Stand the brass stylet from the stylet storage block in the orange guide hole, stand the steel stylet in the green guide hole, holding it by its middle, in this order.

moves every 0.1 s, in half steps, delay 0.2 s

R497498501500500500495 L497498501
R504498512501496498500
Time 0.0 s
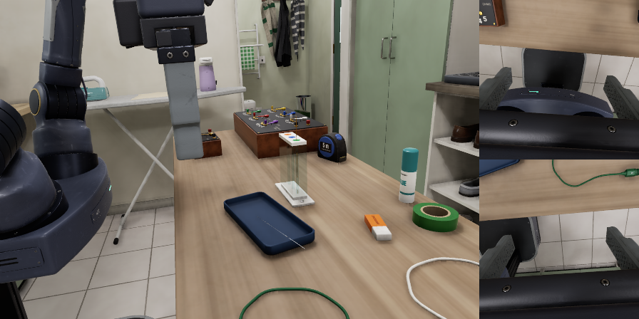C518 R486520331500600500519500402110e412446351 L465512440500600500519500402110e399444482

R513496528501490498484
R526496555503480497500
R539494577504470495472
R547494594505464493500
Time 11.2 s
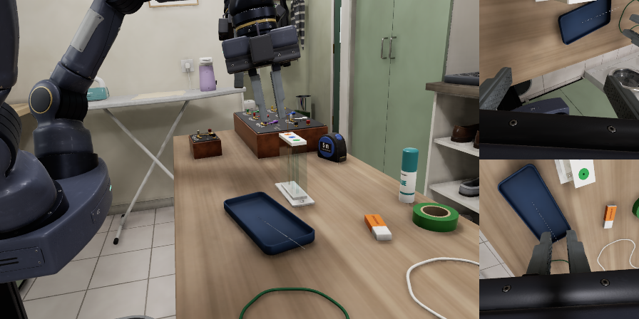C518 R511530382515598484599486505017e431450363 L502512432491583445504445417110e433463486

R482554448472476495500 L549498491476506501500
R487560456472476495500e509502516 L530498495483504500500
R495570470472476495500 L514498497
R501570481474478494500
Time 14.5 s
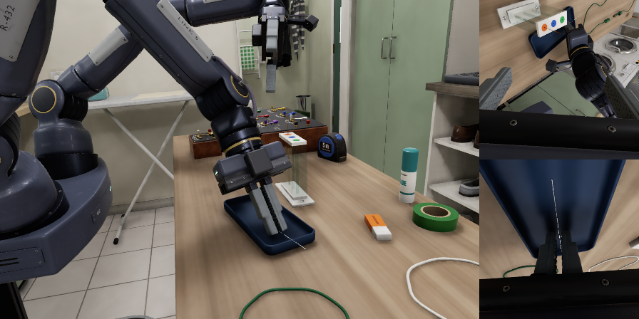C518 R510568366531584456590488541000e446457375 L515512430487569429499428430110e445477485

hold
hold
R499478502
R499456504504500500500
R499438508514500503500
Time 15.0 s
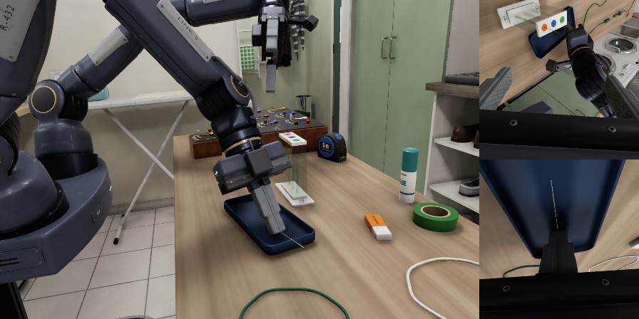C518 R510567366531584456590488541000e446457375 L515512430487569429499428430110e445477485

R500434511523500507500
R502440516532502512500
R504446519537502514500
R503452520537502514500
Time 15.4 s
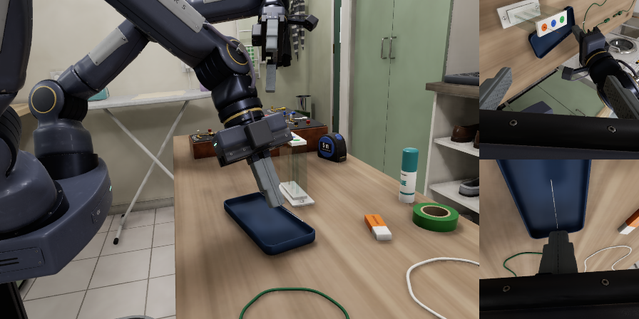C518 R510555368528589465591486539000e439453368 L515512430487569429499428430110e445477485

R502450522538502513500
R502448522538502513500
R502448522540502513500
R500450522537502514500
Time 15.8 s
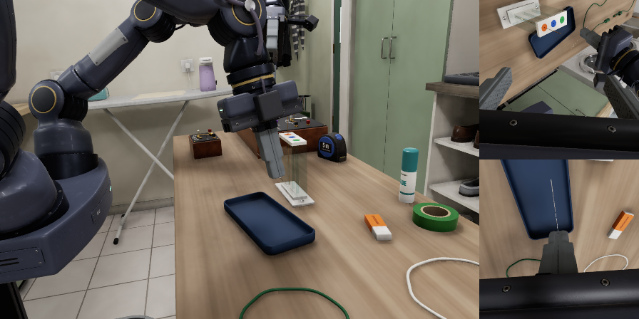C518 R511545372518598490593486534000e434452359 L515512430487569429499428430110e445477485

R503448520537502514500
R502450522537502514500
R503452525540502513500
R504458527538502513500
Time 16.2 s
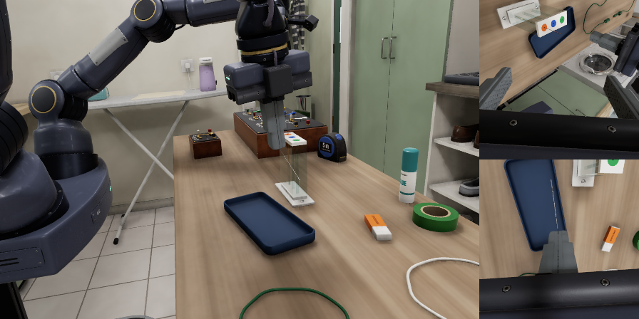C518 R512535376508598516595487529000e433453354 L515512430487569429499428430110e445477485

R508460529538502513500
R511464532537502514500
R512468535537502514500
R513472537537502514500
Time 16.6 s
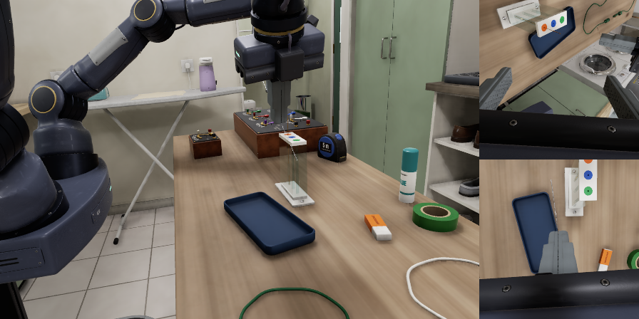C518 R514526382500591542596489524000e436456351 L515512430487569429499428430110e445477485

R515474540540502513500
R515478538540502513500
R515478538538502513500
R516476541537502514500
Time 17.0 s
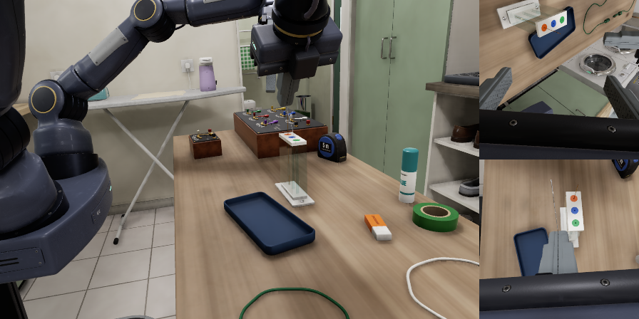C518 R518520390491573567598493520000e445463348 L515512430487569429499428430110e445477485

R517476539537502514500
R518480537537504514500
R514490531534504511500
R508510523523502507500
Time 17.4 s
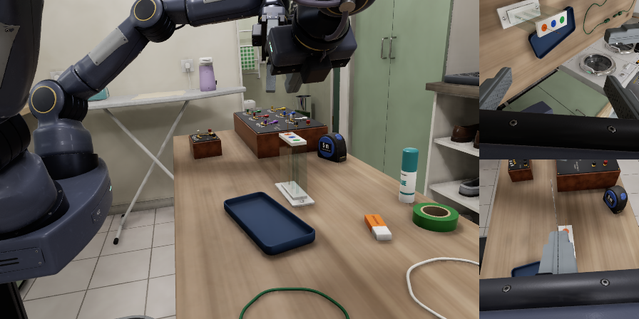C518 R521516397486552584598499517000e452471346 L515512430487569429499428430110e445477485

R502528511
R498522506502500501500
hold
hold
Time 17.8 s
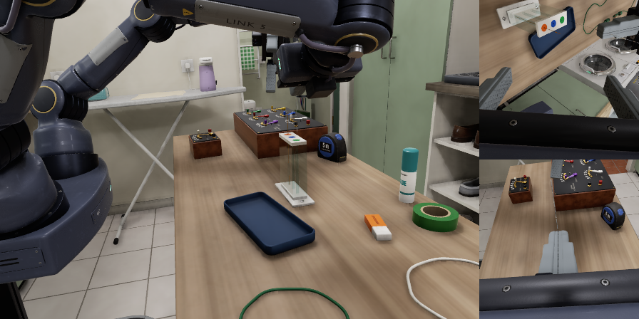C518 R523519400485543589599500517000e455475344 L515512430487569429499428430110e445477485

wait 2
R499504504
R498510506
R496512505
R497508503
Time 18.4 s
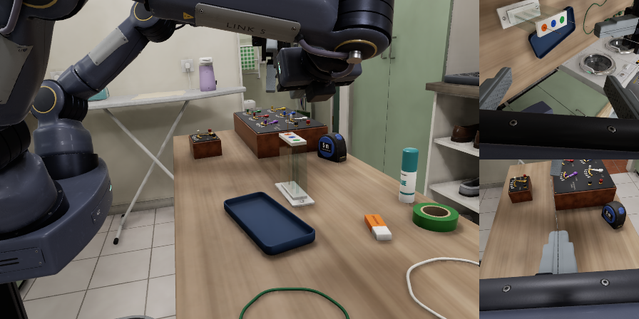C518 R523520400485543589599500516000e455475344 L515512430487569429499428430110e445477485

R497508503
R497508503
R497504501
hold
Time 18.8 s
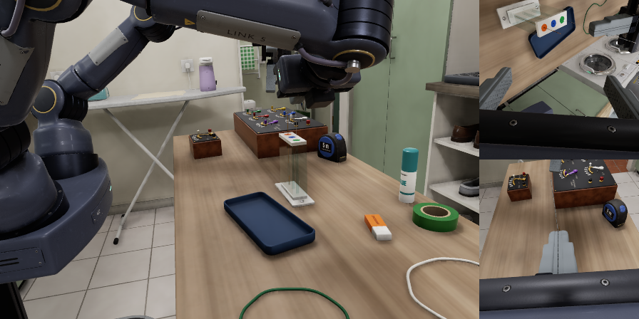C518 R523523401485543589599500517000e456476344 L515512430487569429499428430110e445477485

hold
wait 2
R497512501
R497528501
R497540501503500499500
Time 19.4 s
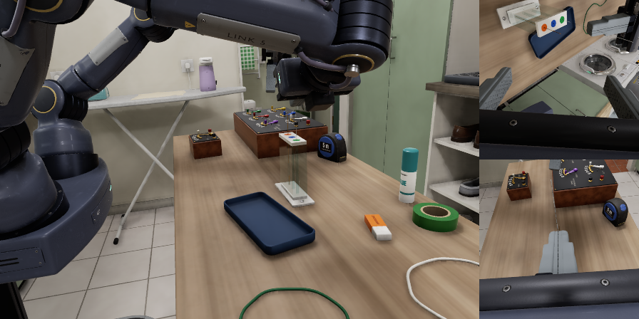C518 R523523401485543589599500516000e456476344 L515512430487569429499428430110e445477485

R497544501
R497544501
R497538501500500500500
R497530501
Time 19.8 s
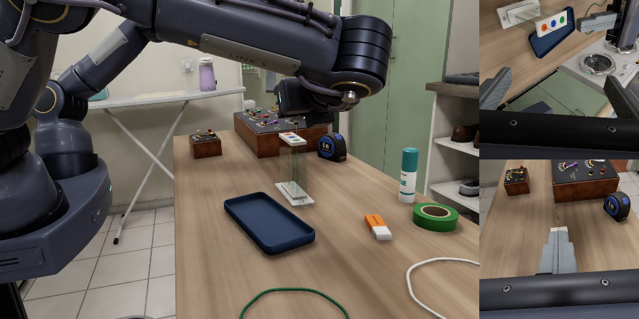C518 R523531401485542590599500516000e458479343 L515512430487569429499428430110e445477485

R497520501
R497510501500500500500
hold
hold
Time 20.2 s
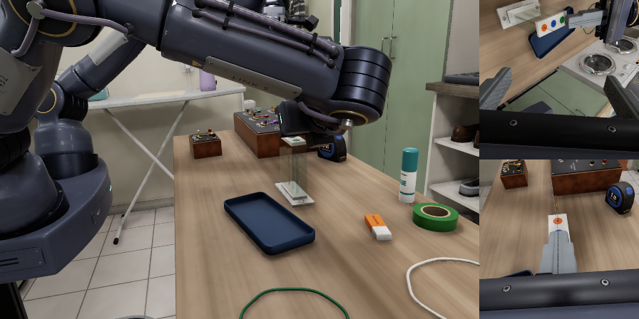C518 R523538401485542590599500516000e459482342 L515512430487569429499428430110e445477485

hold
R497498501500500500514
hold
R497498501
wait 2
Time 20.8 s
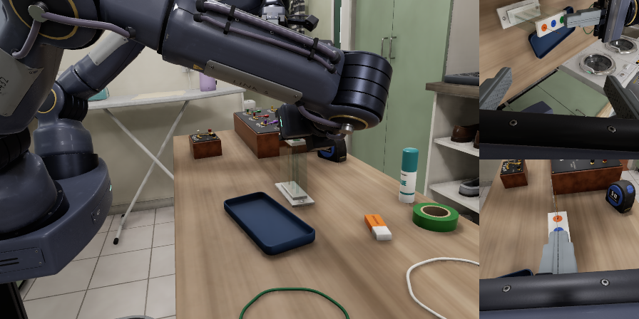C518 R523538401485541590599500516000e459482342 L515512430487569429499428430110e445477485

hold
R498492493
R502484477
R505472455500500500522
